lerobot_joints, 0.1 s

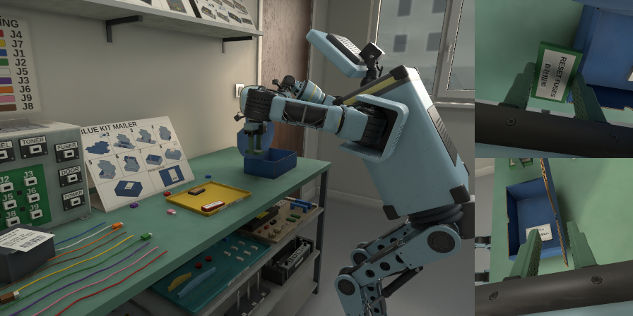R joints 114 34 -57 69 116 -87 -53, 619 -144 260, -2 76 -64, 100 2 -1, 33. L joints 134 35 -99 97 100 -87 60, 531 164 131, 0 0 -100, -2 -100 0, 44. Torso joints 357. Base. Camera -158 1274 441, 56 -79 -26, -82 -58 0
{"right_j1.pos": 114.4, "right_j2.pos": 34.1, "right_j3.pos": -57.4, "right_j4.pos": 68.8, "right_j5.pos": 115.9, "right_j6.pos": -86.6, "right_j7.pos": -52.9, "right_grip.pos": 30, "left_j1.pos": 133.7, "left_j2.pos": 34.9, "left_j3.pos": -99.2, "left_j4.pos": 97.2, "left_j5.pos": 100.1, "left_j6.pos": -87.1, "left_j7.pos": 59.9, "left_grip.pos": 40, "t1.pos": 357.3, "forward.pos": 0.0, "left.pos": 0.0, "turn_left.pos": 0.0}

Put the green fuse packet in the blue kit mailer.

{"right_j1.pos": 114.4, "right_j2.pos": 34.0, "right_j3.pos": -57.4, "right_j4.pos": 68.8, "right_j5.pos": 115.9, "right_j6.pos": -86.6, "right_j7.pos": -52.9, "right_grip.pos": 30, "left_j1.pos": 132.9, "left_j2.pos": 26.5, "left_j3.pos": -98.8, "left_j4.pos": 93.3, "left_j5.pos": 100.6, "left_j6.pos": -85.8, "left_j7.pos": 67.4, "left_grip.pos": 31, "t1.pos": 356.9, "forward.pos": -0.1, "left.pos": 0.0, "turn_left.pos": 0.0}
